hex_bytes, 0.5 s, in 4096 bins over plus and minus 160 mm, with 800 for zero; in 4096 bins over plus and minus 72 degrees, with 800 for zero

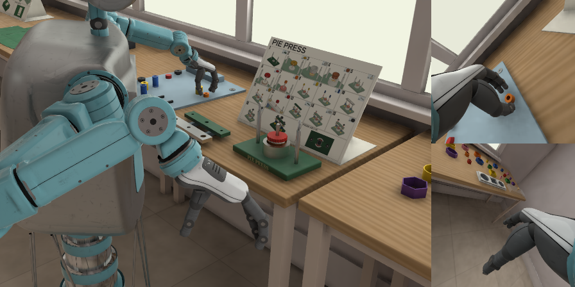R 16 488 668, 0 100 0, 99 0 -15, 96, tips 15 -12 123, 21 106 124, 4 106 125. L -26 675 1811, 3 100 2, -76 4 -65, 36, tips 15 -21 124, 24 -72 125, 6 -72 125. Base. Camera 710, 1 44 90, 100 -1 0

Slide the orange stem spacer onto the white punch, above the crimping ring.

800800800800800800000800800800800800800800800800800803862800800800A047ED8438048007CF8038007E2806800800800
